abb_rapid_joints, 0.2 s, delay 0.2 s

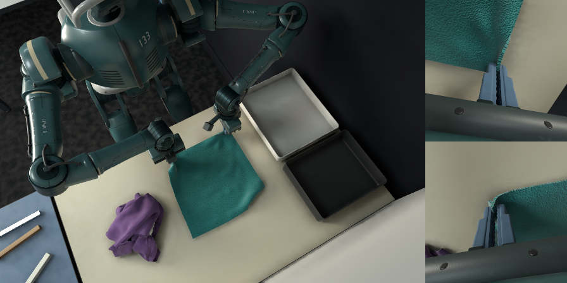R joints 90 17 -108 114 -98 74 -82, 336 -16 791, 1 0 -100, 0 100 0, 6. L joints 94 58 -114 130 77 -72 -16, 330 211 794, 1 -1 -100, -100 0 -1, 3. Torso joints 318. Base. Camera 747 -44 1807, -36 17 -92, 47 88 -2
T_ROB_R: MoveAbsJ [89.9,17.3,-108.0,113.9,-98.4,73.8,-81.9], vmax, fine, tool0;
T_ROB_R: g_MoveTo 6.1;
T_ROB_L: MoveAbsJ [93.6,57.7,-114.5,130.4,76.5,-71.8,-15.7], vmax, fine, tool0;
T_ROB_L: g_MoveTo 3.0;
Set_torso [317.8];
Set_base [0.0,0.0,0.0];

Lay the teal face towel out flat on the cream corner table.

T_ROB_R: MoveAbsJ [88.6,16.8,-109.1,115.3,-100.2,73.3,-79.6], vmax, fine, tool0;
T_ROB_R: g_MoveTo 7.1;
T_ROB_L: MoveAbsJ [91.9,57.9,-115.4,131.4,74.9,-71.3,-14.5], vmax, fine, tool0;
T_ROB_L: g_MoveTo 0.6;
Set_base [-0.1,0.0,0.0];
